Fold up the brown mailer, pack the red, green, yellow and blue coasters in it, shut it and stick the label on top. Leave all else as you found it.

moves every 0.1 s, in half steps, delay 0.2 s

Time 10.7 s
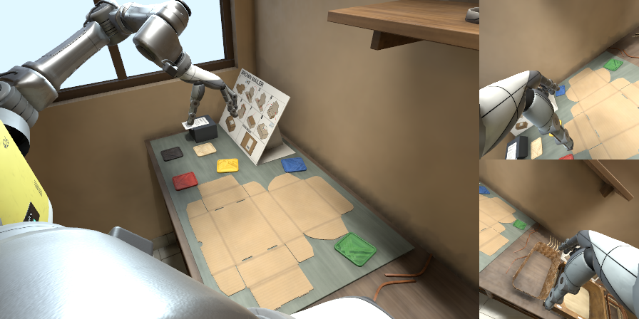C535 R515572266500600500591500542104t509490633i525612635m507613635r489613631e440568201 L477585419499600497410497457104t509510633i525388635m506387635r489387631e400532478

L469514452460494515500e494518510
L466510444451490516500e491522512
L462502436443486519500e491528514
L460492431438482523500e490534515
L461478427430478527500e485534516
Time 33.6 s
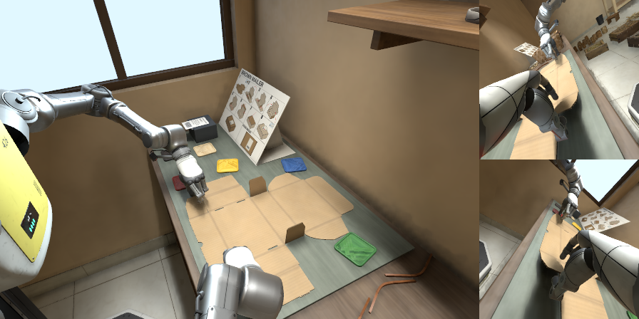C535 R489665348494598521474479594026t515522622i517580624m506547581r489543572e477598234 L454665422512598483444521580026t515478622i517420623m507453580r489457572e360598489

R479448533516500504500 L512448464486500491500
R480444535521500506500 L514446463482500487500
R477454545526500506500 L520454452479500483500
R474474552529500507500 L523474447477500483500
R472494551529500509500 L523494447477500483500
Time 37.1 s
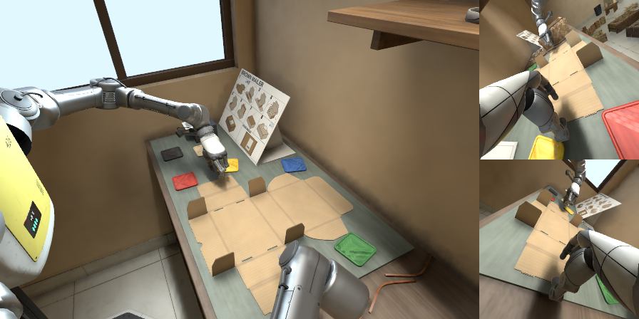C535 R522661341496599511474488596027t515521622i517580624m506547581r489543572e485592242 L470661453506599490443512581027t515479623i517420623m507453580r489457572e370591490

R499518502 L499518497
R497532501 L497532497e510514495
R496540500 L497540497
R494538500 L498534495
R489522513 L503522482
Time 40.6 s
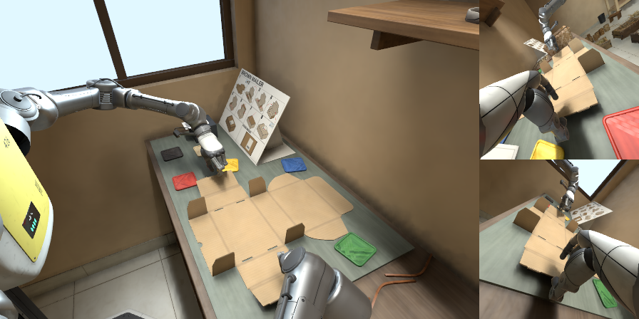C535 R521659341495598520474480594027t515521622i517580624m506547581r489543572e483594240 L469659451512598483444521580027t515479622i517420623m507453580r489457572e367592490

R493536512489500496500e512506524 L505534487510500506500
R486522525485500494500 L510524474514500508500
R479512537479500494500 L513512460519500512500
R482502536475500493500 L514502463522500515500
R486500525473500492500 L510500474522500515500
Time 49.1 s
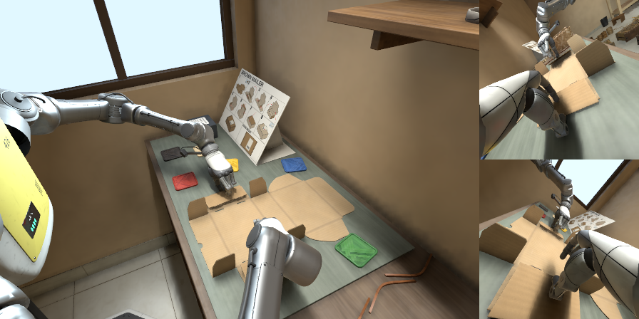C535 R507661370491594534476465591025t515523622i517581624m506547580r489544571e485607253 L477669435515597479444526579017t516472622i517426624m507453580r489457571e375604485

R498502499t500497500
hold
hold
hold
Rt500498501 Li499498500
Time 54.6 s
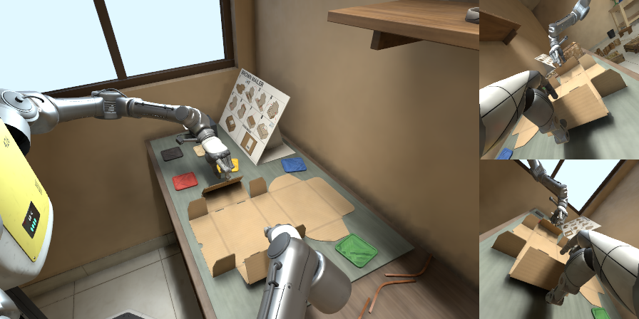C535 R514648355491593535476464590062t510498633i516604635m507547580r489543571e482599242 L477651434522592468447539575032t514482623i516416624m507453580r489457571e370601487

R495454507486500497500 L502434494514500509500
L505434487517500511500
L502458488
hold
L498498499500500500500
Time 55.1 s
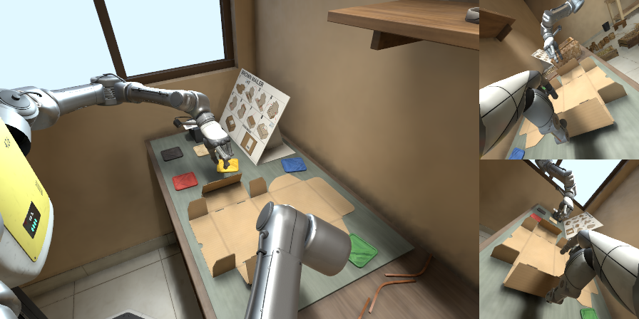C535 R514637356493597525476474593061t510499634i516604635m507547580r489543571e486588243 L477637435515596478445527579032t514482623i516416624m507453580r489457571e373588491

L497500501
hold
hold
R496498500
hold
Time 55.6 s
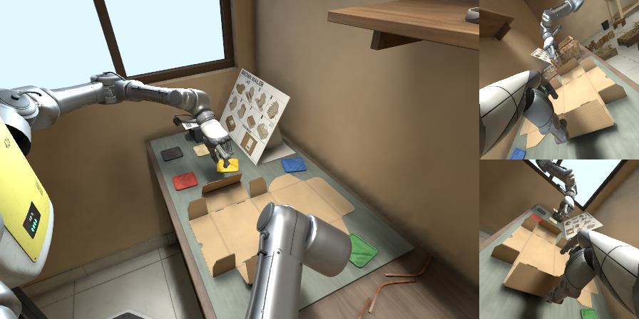C535 R514637356493597525475474593061t510499634i516604635m507547580r489543571e486588243 L477637435515597479445526579032t514482623i516416624m507453580r489457571e374587491

L498500499
hold
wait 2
Lt500501502i500498502
Lt498506507i499491508
Lt496517511i499480511
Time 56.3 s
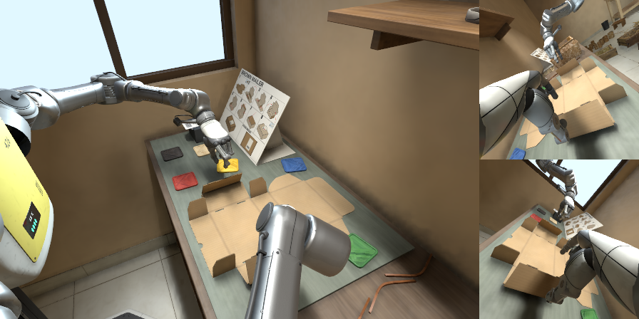C535 R514637356493597525475474593061t510499634i516604635m507547580r489543571e486588243 L477637435515597479445526579032t514482623i516416625m507453580r489457571e374587491

Lt495523508i500476507
Lt496520503i501486502
Li501493499
Lt499505499
hold
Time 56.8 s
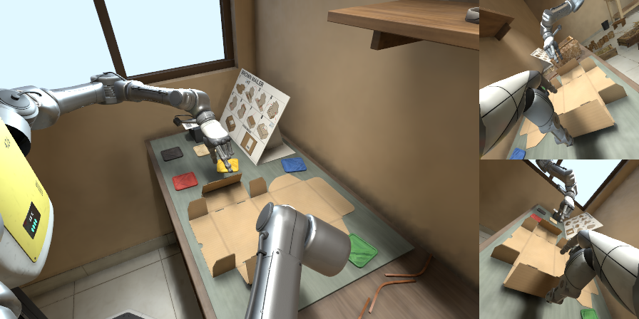C535 R514637356493597525475474593061t510499634i516604635m507547580r489543571e486588243 L477637435515597479445526579070t509507634i516390635m507453580r489457571e374587491

R497498501 Lt500499500i500501500
R487500529494496498500 L490496486507502505500t501495501i500504501
R469502570487492495500 L481494467514506508500t501492501i500507501
R459504596483492494500 L473492458520508510500t502490500i500509500
R457506601483492494500 L472492455519508512500t502490500i500510500
R457516595483490494500 L471490453519510512500t501491500i500510500
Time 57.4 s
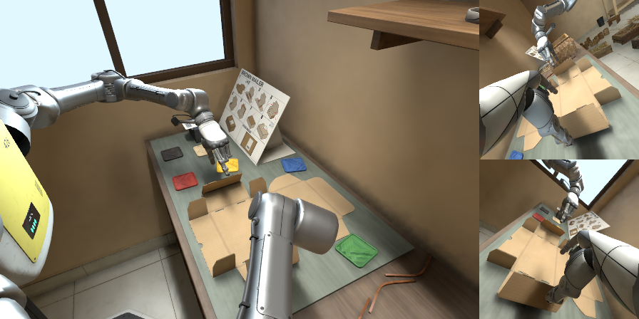C535 R510638365494598519471480594061t510499634i516604635m507547580r489543571e490588249 L475637431511598485446519582063t510503634i516395636m507453580r489457571e375585491

R458528589483488494500e529508610 L472490451521510512500t501491500i500510500
R463542576486488492500 L471492453521508512500t502490500i500511500
R470552561488488493500 L471492453519508512500t502490500i500511500
R478558541491490495500 L473492453519508512500t502490500i500511500
R487556523 L474494456519508512500t501491500i500511500
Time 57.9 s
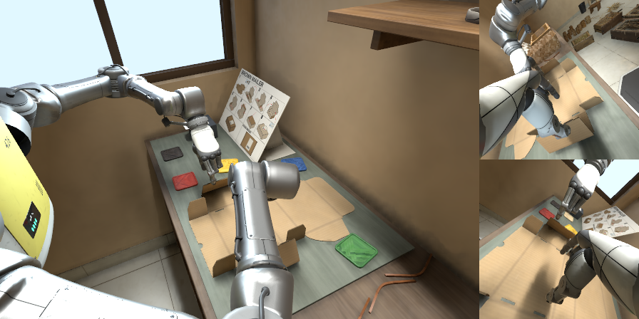C535 R500646388498600503461496592061t510499634i516604635m507547580r489543571e498591276 L467635419499600503452497587040t512488634i516411635m507453580r489457571e383580490

R493556508499498497500 L478498462515508510500t501492500i500505500
R496554500 L484506470512506507500t501493500i500505500
R498536499 L488514480507504505500t499502500
R498514499 L492522488504502501500t500493498i501514497m500500498r500500499
R498500499 L496526494t500499500i500502500m499500500r500500501
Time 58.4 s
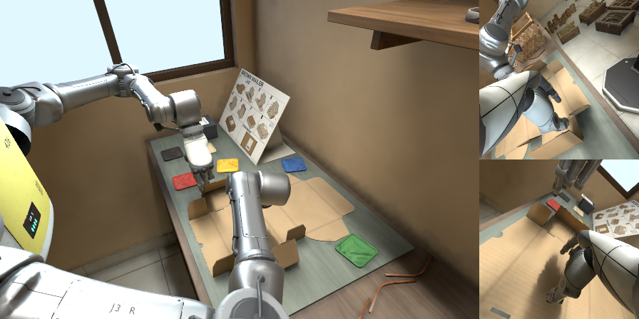C535 R498661392500600499458500591061t510499634i516604635m507547580r489543571e497599285 L461635411492598518458480589021t514476634i516423636m507453580r489457571e394579486

L496528499t501496500
L498528499t500496500i500502500m500500501r500499500
L498528499500500500500t500501500i500499500r500499500
L499518497t500500501i500498500
L499508497t500501501i499497501
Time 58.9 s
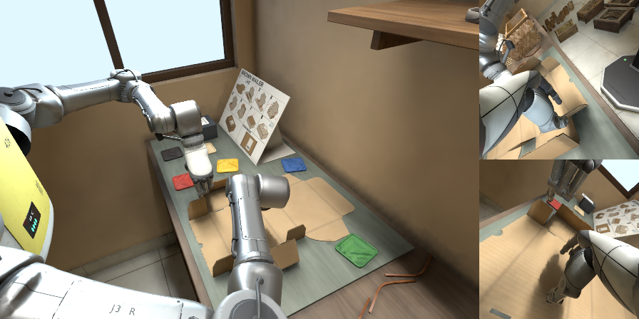C535 R498662393500600500458500591061t510499634i516604635m507547580r489543571e496600285 L461643410491598519459479589014t515472634i517429635m507453580r489456571e394583485

Lr500501500
hold
Lt500498500i500502500
R499508497 L498510499t501494500i500505500e503500499
R499520497 L498530499t501494500i500507500
R499528497 L498542499t501494500i500507500
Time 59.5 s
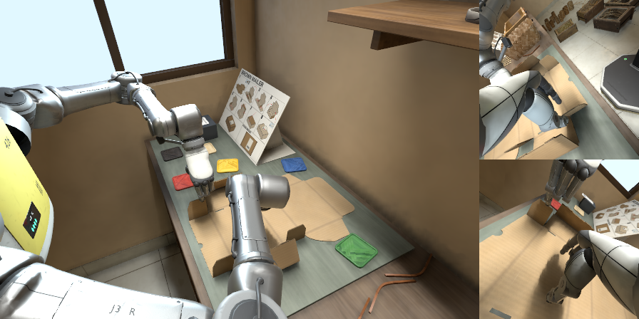C535 R498662393500600500458500591061t510499634i516604635m507547580r489543571e496600285 L461645410491598519459479589016t515472635i516427636m507453580r489457571e394585485

R499528497 L496542499t501495500i501507500
R499520497 L496530499t501495500i501507500
R499510497500498500500 Lt501495500i501507500
Lt501495500i501507500
L500500500t501495500i501506499
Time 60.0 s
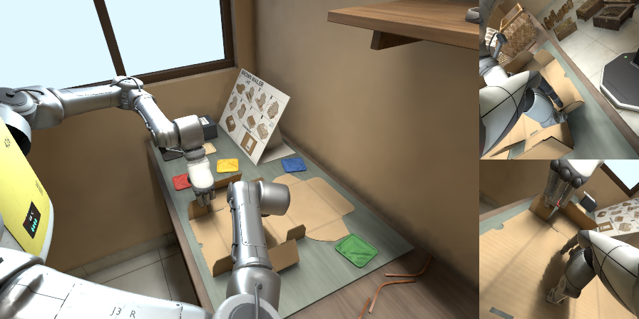C535 R498667392500600500458500591061t510499634i516604635m507547580r489543571e495603286 L461654410491598519459479589002t516464635i517437636m507453580r489457571e394590484

Lt501495500
Lt501491497i502510497r500500499
L504500501497498507500t502478490i504522490m500500497r500500497
L511500504494498515500t504468483i507534481
L519498507490500522500t504466483i507534480m500500496r500500497
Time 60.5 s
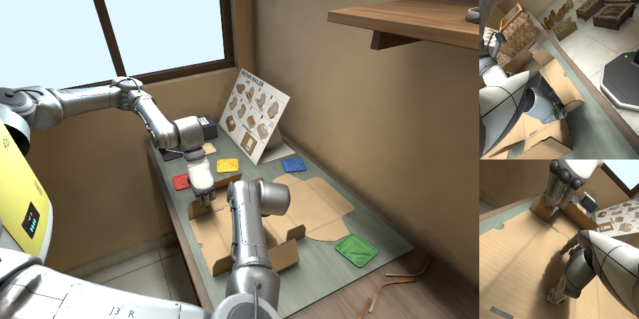C535 R498667392500600500457500590061t510499634i516604635m507547580r489543571e495603286 L460654410491598519459479589000t517459635i518442636m507453580r489457571e394590484

Ri501499501 L522498510487500527500t504466483i507533482m500500497r500500497
L524498511490500522500t504466483i507532482m500500497r500500497
Rt500499501 L527498513t504466483m500500497r500500497
L530502516t504466483m500500497r500499497
L538506519t504466483m500500497r500499497
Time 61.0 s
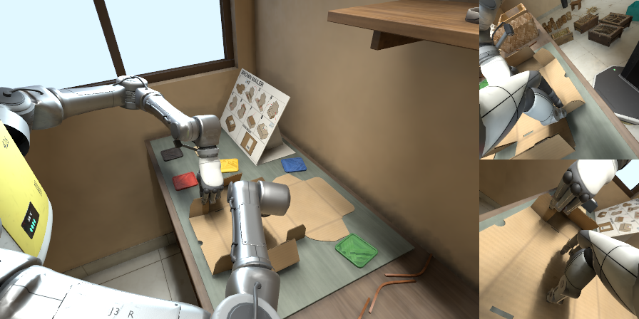C535 R498667392500600500457500590061t510499634i516604636m507547580r489543571e495603286 L464654411473596510462480590000t517458634i518445635m507453575r489457566e401588481

Rt500502500i501498500 L542514520t504466483m500500497r500499497
R499510497t500511501i501489502m500500497r500500498 L542522520t504466483m500500497
Rt500523500i501477501r500500497 L520512510t504466483m500499497r500499498
Rt501528500i502472501m500500496r500500497 L488496498t504466483
Rt501525500i502475501m500500497r500500497 L468486490t504465483r500498499
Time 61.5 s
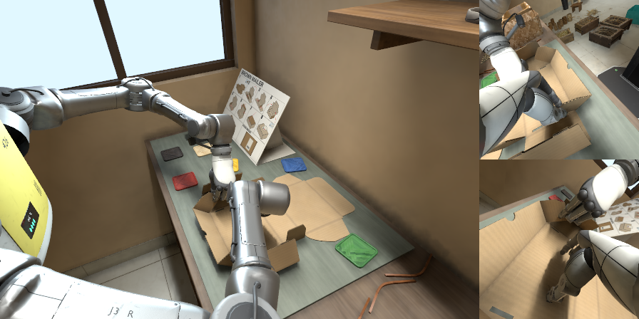C535 R498667392500600500457500590060t510499634i516604636m507547580r489544571e495603286 L473656415472596509462481590000t517459634i518446635m507453570r489456562e406589478

Rt499513499i501486500m500500497r500500497 L462488488t504465482m500499499
Rt498499500i501498500m500500497r500500497 L472494489t505465482
Rt497492499i500504499m500500497r500500497 Lt505465482
Rt497489499i500507499m500500497r500501497 Lt505465482
Rt497486499i500509499m500500497r500501497 Lt505465482
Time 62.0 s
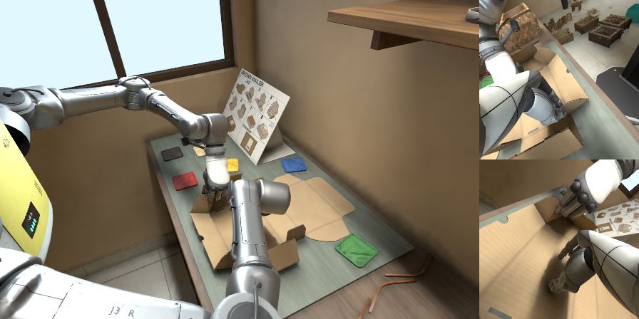C535 R498666393500600501457499590033t513519635i516587637m507547574r489544566e495603286 L468654413473596509462480590000t517459634i518446635m507451568r489453560e402589480

Rt497486500i500511500m500501498r500501499 Lt504469486i506529485
Rt498490500i500511500m500501501r500501501 L496498500t501485495i502514495
Rm500500503r500500503 L496498500t500501500i500501500
Rt500497499i500510498m500499507r500499506 Li500500499
Rt499497499i500515498m500500507r500499506 Li500499500
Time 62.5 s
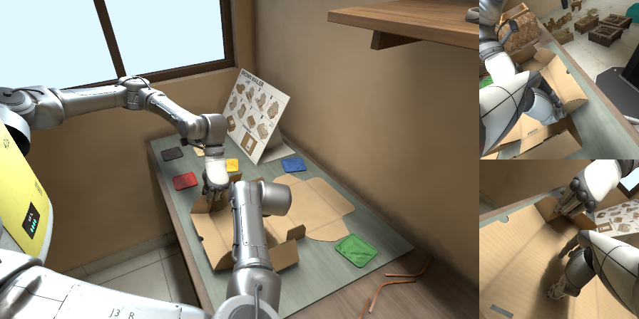C535 R499666392500600501457499590050t511504635i516591637m507548571r489545563e495603285 L467654412473596510462480590000t517459634i518445635m507451568r489453560e402588480

Ri500517497m500500506r500499506 Lt500499499
Rt499498500i500511498 Lt500500499i499494501
Ri501507499 Lt499503499i498487501m500501502r500501502
Ri500499501 Lt499506499i498482499m500501506r500502505
Ri500495501 Lt498509500i498483498r500503507
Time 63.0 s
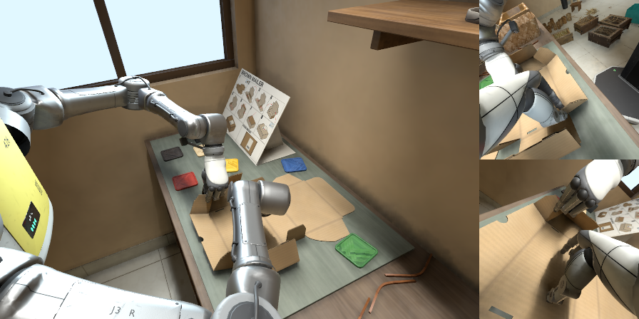C535 R498667393500600500457500590063t510498633i516607634m507547580r489543571e495603286 L467654413473596510462480590000t516463635i518446635m507451568r489453560e402588480

Ri500493501 Lt499506500i499491499m500501508r500502507
Ri500493501 Lt500502501i500498501r500501505
Ri500493502 Lm500500505r500500504
Ri500492502 L499498497t500499500
Lm500500502
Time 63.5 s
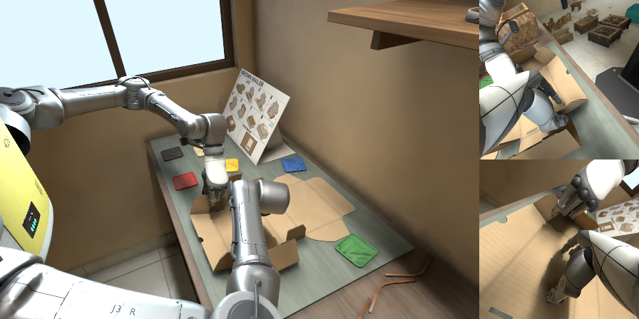C535 R498667393500600499457501590063t510498634i516607634m507547580r489543572e495603286 L467654413473596510462480590015t515471634i516427635m507453577r489457569e402588480

Ri500492501 L499496497
Ri501491501
Rt500501500 L498478499
Ri501492502 L500452500e507470503
Ri501492502 L512442502501500498500e512460502
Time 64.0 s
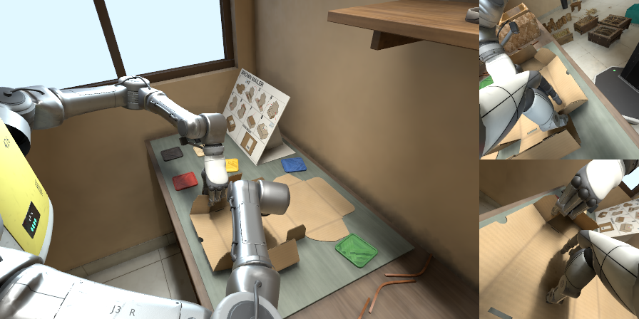C535 R498667393500600500457500590063t510498634i516605635m507547580r489543572e495603286 L467653413473596510462480590013t515470634i517428636m507453580r489457571e402588480

L526448510503500497500e516468498
L547460522504500495500
Ri501492501 L564472529504500491500
L576488536504500489500
L582498538507500488500
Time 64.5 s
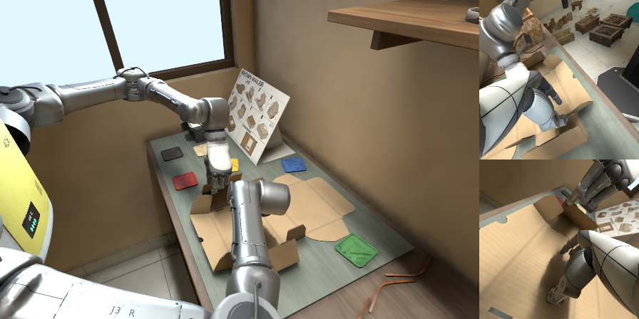C535 R498667393500600500457500590062t510498634i516604635m507547580r489543572e495603286 L472641415475596511462480590013t515470634i517428636m507453580r489457571e405580480

Rt500502501 L584506538507500488500
Ri501492502 L580514537507500488500
L576520536508500486500e539506470
L573522534508500486500
L553514524
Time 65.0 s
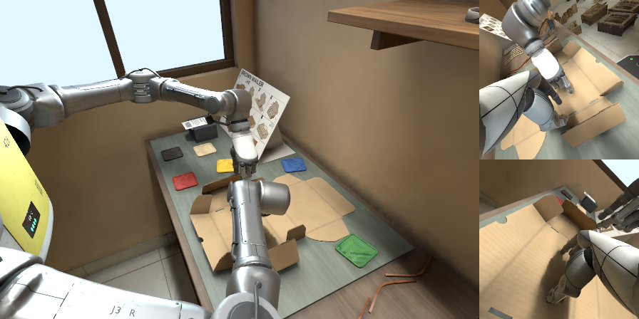C535 R498667393500600500457500590061t510498634i516604635m507547580r489543572e495603286 L494641426484598515459480589013t515470634i517428636m507453580r489457571e414581474

hold
Ri500492501 L503500499501500496500
Rt500502500i500492500 L498500499
Ri501492500 Li500501500
L500514500t501496500i500505500
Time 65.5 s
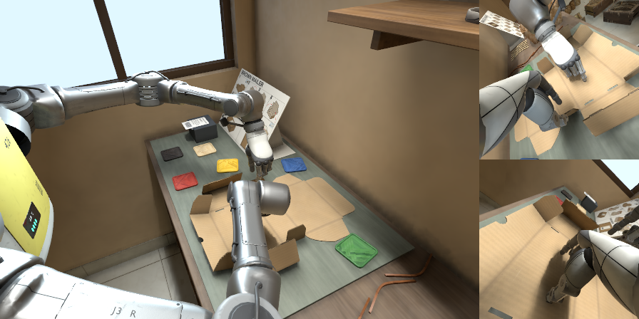C535 R498667393500600500457500590061t510498634i516603636m507547580r489543572e495603286 L505645431490598518458479588013t515470634i517428636m507453580r489457571e419582470

L499530497i500506500
L498542499t500496500i500506500
Ri501494501 L500540500t501496500i501506500
Rt501502499 L500522500i501506500
L499506497t501496500i501506500
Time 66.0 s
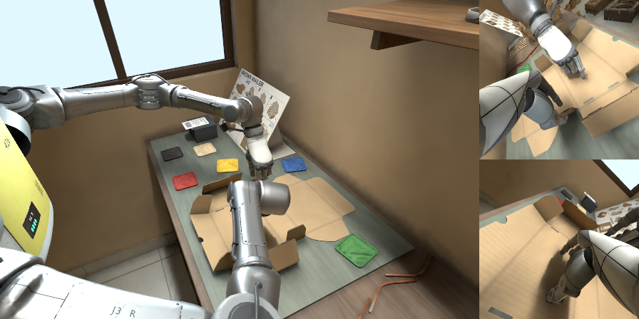C535 R498667393500600500457500590061t510498634i516602635m507547580r489543572e495603286 L505650431491598518458479588007t516466634i517434636m507453580r489457571e419585469

Lt500496500i500506499
R498498499500500500500i500494501 L498498499t501496500i501506499
Rt500503501 Lt501496500
Rt500501501i500496501 Lt500499500i500501500
Rt500499501i500499501 Lt500496499i500503499m500500499r500500499
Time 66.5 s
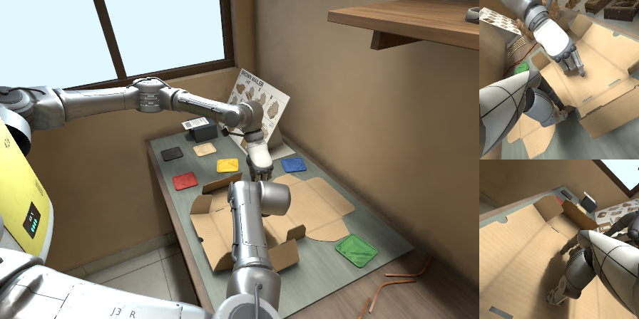C535 R498667392500600501457499590059t510499633i517601635m507547580r489543572e495603286 L505653431491598518458479588000t517461634i518442635m507453580r489457571e419587469

Rt500498500i500501500 Lm500500497r500500497
R499504497i500502500 L498500499t502485494i503515493
R500508496498500499500i500503500 L498504499t503473488i505526486m500500496r500500497
R498512495496500499500i500503500 L498506499500502500500t504468484i507531482m500500497r500500497
Ri500503499 Lt504469485i506530483m500500497r500500497
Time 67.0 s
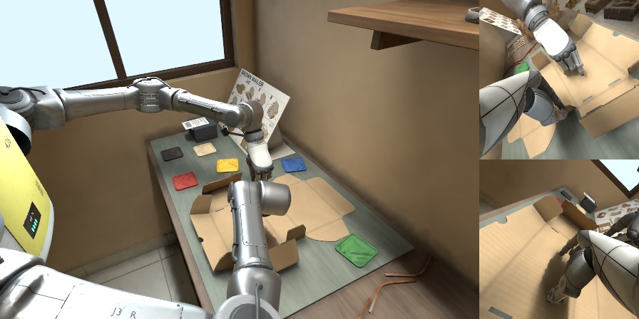C535 R498667393499600501457499590058t510499634i517599636m507547580r489543572e495603286 L505653431491598518458480588000t517460634i518444635m507453577r489456569e419587469

Ri500503499 Lt504469484m500500497r500500497
R498512499 L497504501t503469484m500500497r500499497
Ri501503499 Lt503469485m500500497r500499497
Ri501504499 Lt503469485m500500497r500499497
L496506500503500499500t503469485m500500497
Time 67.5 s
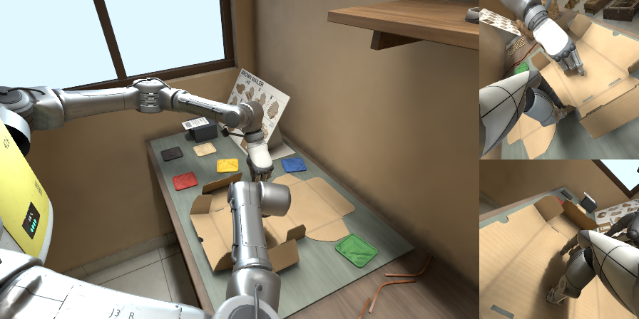C535 R498667392500600501457499590060t510499634i516601636m507547580r489543572e495603285 L505654431491598518459480589000t517458633i518445634m507453572r489456564e419587468

Ri500504500 L490508498505500491500t503469485m500499498r500499498
Ri500505500 L484508496509500482500t503469485m500499498
L477506493511500476500t503468484m500499499r500498499
Rt500499500 L474506490510500478500t504468484m500499499
L472506489508500486500t503468484
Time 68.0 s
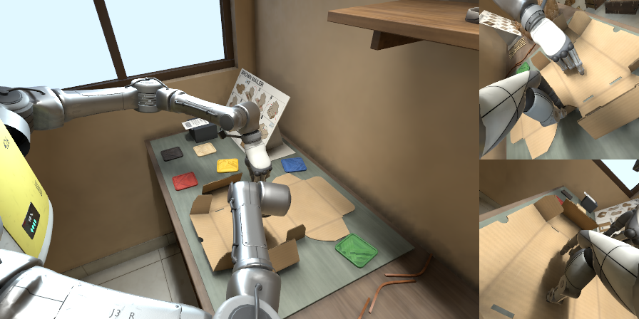C535 R498667392500600501457499590059t510499634i516602636m507547580r489543572e495603286 L505653431498598522457479588000t517459633i518445634m507452568r489455561e416587471

Rt500499501 L471508487t503469484
L467512485t503469485
Ri501501500 L465516485t503469485
Ri501500500 L461520483t503469485
R499494497t500499499 L467522485499500502500t503469485
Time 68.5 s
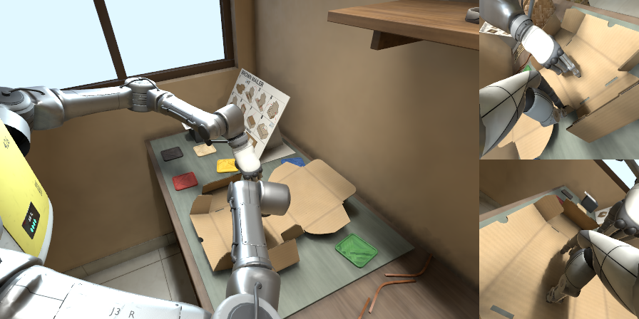C535 R498667392500600500457500590062t510499634i516605635m507547580r489543572e495603286 L500653428510596527455480587000t517458633i518445634m507451568r489453560e408589476

R499458497 L479518492t503469484
R500436500i500499500 Lt504468485
R498458499 Lt504468485
Ri499499500 Lt504468485
R498498499t500501500 Lt504468484
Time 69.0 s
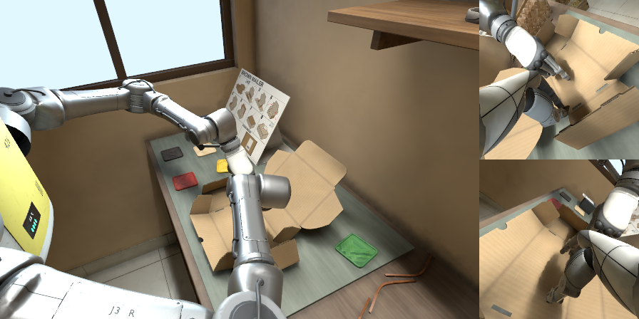C535 R498660392500600500457501590062t510498634i517605635m507547580r489543572e496599285 L495654425511596527455480587000t517459633i518446634m507451568r489453560e405590478

Lt504468484
Lt504468484i506528484
R498496499500502500500t500502500i500499500 Lt504468484
R505470491502514501500t501505500i500495500 Lt504468484
R515438484504528500500t501508500i500492500 Lt504468485
R520424480506536500500t502509497i500490497 Lt504468485
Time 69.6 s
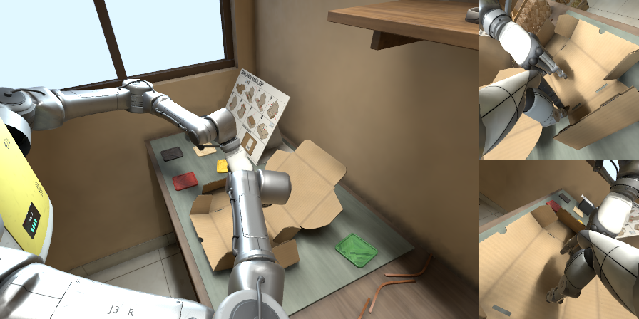C535 R498658392500600499458500591060t510499634i516604635m507547580r489543572e497598285 L494654425510596527455480587000t517459633i518446634m507451568r489453560e405590478

R520424480506536502500t502510494i500490494 Lt504468484
R523430485504536501500t502510491i500490491 Lt504468484
R529436492504538500500t502510491i500490491 Lt504468484
R532450500504536500500t502509495i501493496 Lt504468484
R536458505504536500500t500505500i501495500m500500499r500500499 Lt504468484
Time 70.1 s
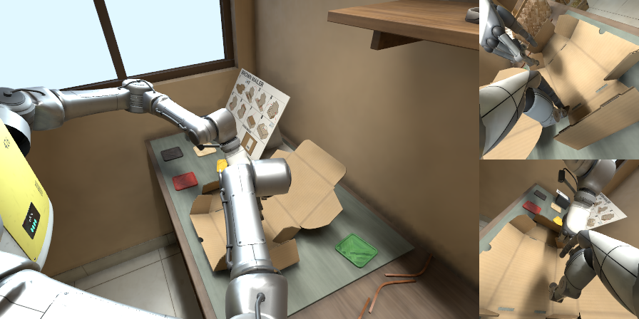C535 R504640388500600504486496599038t513514628i516588629m507547580r489543572e497592274 L494654425510596527455480587000t517459633i518446634m507451568r489453560e405591478

R540464509504536500500t499496503i500501499m500500501 Lt504468484
R541466511505536498500t500497499i500498498m500500501 Lt504468484
R540466513505536498500t500500497i500499498m500500501 Lt504468484
R540468513503538497500t501504497i500497499e505496521 Lt504468484
R540468513503538497500t501504499 Lt504468484
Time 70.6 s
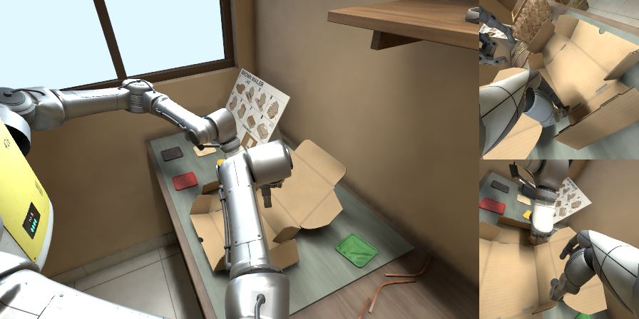C535 R514629389502600508520492598031t514517625i517581624m507547581r489543571e497591273 L494654425510596527455480587000t517459633i518446634m507451568r489453560e405590478

R542468514503536497500t500507499i501492498m500500498r500500499 Lt504468484
R542468514503536497500t500499500i500500501m500500499r500500501 Lt504468484
R544470515503536497500t500501500i500502501r500500501 Lt504468484
R547476518503536497500t500499500m500500501 Lt504468484
R552482520504536495500i500501500 Lt504468484
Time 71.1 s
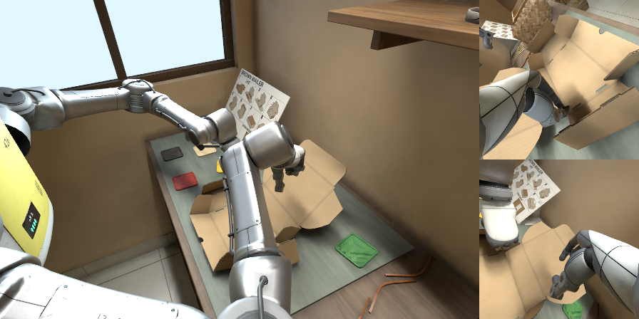C535 R526620393506599510552488585021t515524622i517575622m507547579r490543571e499590279 L494654425510596527455480587000t517459633i518446634m507451568r489453560e405590478

R556488526505536493500 Lt504468484
R562494528503536493500 Lt504468484
R565498531503536493500 Lt504468484
R565500531503534493500 Lt504468484
R565506531501530496500e497492570 Lt504468484
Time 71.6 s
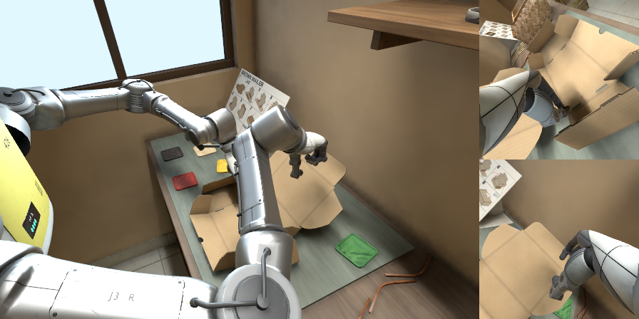C535 R541616398512599511576484563024t515523622i517579624m507547580r489543572e499591291 L494654425510596527455480587000t517459633i518446634m507451568r489453560e405590478

R565510531501524498500 Lt504468484
R560516527498514499500 Lt504468484
R553524524497508501500 Lt504468484
R545532522 Lt504468484
R535538515500500500500 Lt504468484
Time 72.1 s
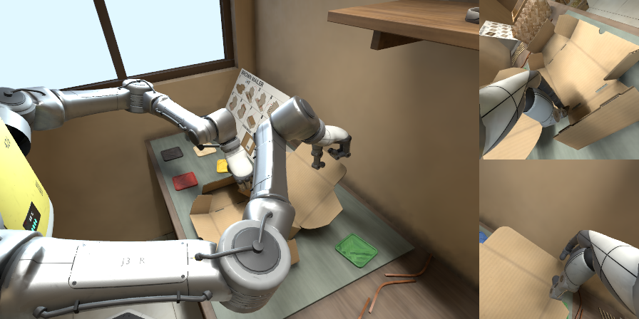C535 R559618407516598508589483543024t515523622i517579624m507547580r489543572e498589308 L494654425510596527455480587000t517459633i518446634m507451568r489453560e405590478

R506540502 Lt504468484
R478538490 Lt504468484
R473528487506500485500 Lt504468484
R481512495513500473500 Lt504468484
R488504498515500467500e491540467 Lt504468484
